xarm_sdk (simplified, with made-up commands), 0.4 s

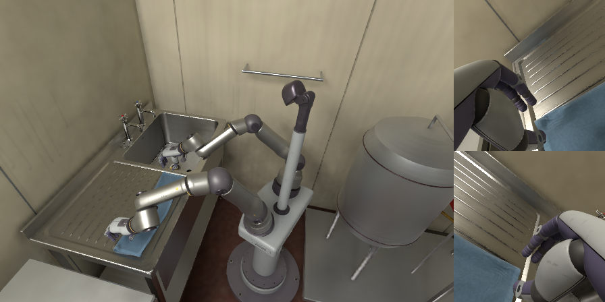R 551 256 992, 18 8 -98, 91 37 20, 38, tips 16 24 137, 25 79 138, 6 79 138, -14 79 134. L 388 661 992, 18 7 -98, -91 -37 -19, 39, tips 17 -24 137, 25 -79 138, 6 -80 137, -14 -80 134. Camera -304 881 1953, 46 -62 -64, -80 -60 1
right.set_servo_cartesian([551.0, 255.9, 992.4, 168.7, -0.4, 112.0])
right.set_gripper_position(304)
right.move_thumb(16.2, 24.5, 136.9)
right.move_index(24.9, 78.7, 138.4)
right.move_middle(5.5, 78.7, 138.3)
right.move_ring(-14.3, 79.4, 133.7)
left.set_servo_cartesian([387.8, 660.9, 992.1, -168.8, 0.0, -67.8])
left.set_gripper_position(317)
left.move_thumb(16.5, -23.7, 136.9)
left.move_index(25.0, -79.5, 137.6)
left.move_middle(5.5, -79.8, 137.5)
left.move_ring(-14.4, -79.8, 133.6)

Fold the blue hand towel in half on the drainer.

right.set_servo_cartesian([485.7, 220.2, 1039.2, 176.0, -0.3, 111.9])
right.set_gripper_position(401)
right.move_thumb(16.2, 17.8, 136.8)
right.move_index(25.3, 84.0, 138.3)
right.move_middle(5.5, 84.8, 137.6)
right.move_ring(-14.9, 85.0, 133.7)
left.set_servo_cartesian([319.6, 636.2, 1039.7, -175.8, 0.1, -67.8])
left.set_gripper_position(399)
left.move_thumb(16.6, -17.8, 136.8)
left.move_index(25.4, -84.2, 137.6)
left.move_middle(5.5, -84.5, 137.4)
left.move_ring(-15.0, -84.8, 133.6)
